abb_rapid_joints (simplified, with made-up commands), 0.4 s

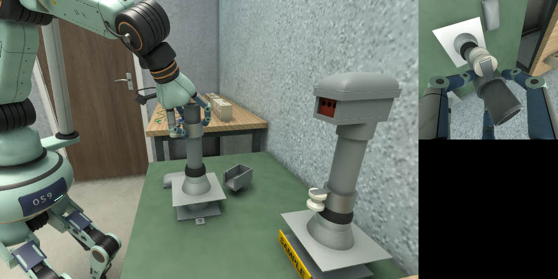R joints -2 25 75 32 66 -91, 571 142 271, 8 49 -87, 14 86 50, 54, tips 0 -34 146, 31 18 146, -30 18 147. Torso joints 150. Base. Camera 821 -310 418, -38 86 -35, 92 40 -2
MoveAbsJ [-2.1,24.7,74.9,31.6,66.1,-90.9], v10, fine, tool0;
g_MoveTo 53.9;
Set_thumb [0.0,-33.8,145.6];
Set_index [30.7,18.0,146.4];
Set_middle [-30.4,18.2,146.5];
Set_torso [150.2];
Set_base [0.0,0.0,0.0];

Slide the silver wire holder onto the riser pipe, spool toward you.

MoveAbsJ [-0.4,28.4,81.2,39.6,59.2,-100.8], v200, fine, tool0;
g_MoveTo 39.5;
Set_thumb [0.0,-30.7,145.2];
Set_index [21.1,15.4,143.9];
Set_middle [-21.7,15.0,144.2];
